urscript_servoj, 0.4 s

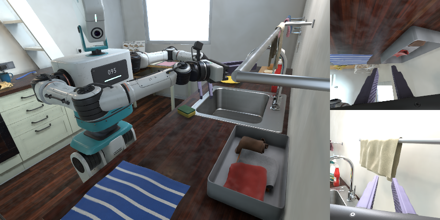R joints 92 9 -84 73 23 -17 65, 683 177 1266, 67 74 0, 74 -67 0, 35. L joints 74 82 -73 109 -47 44 -53, 502 233 1095, 44 -76 -47, 86 50 -1, 35. Torso joints 397. Base. Camera 823 -566 1444, -52 73 -44, 83 55 -6
servoj([1.5999, 0.1627, -1.4605, 1.2681, 0.4080, -0.2968, 1.1422]) # right
rq_move(186) # right
servoj([1.2944, 1.4332, -1.2816, 1.9007, -0.8214, 0.7639, -0.9174]) # left
rq_move(186) # left
set_torso([0.397])
set_base([0.000, 0.000, 0.0000])

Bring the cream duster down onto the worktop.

servoj([1.6181, 0.1184, -1.4842, 1.1822, 0.4376, -0.2544, 1.1320]) # right
set_base([0.000, 0.000, 0.0003])
